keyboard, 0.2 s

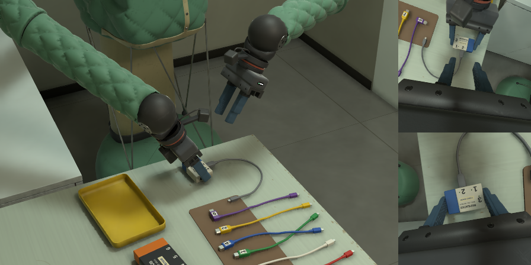R -36 956 1259, 39 89 23, 50 0 -86, 70. L 35 836 1304, -47 84 -27, -50 0 87, 36. Camera 977, -2 56 83, 100 3 0

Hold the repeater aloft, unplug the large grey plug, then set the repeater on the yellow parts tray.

R> a3 r24 s1 x17 L> a5 f2 s4
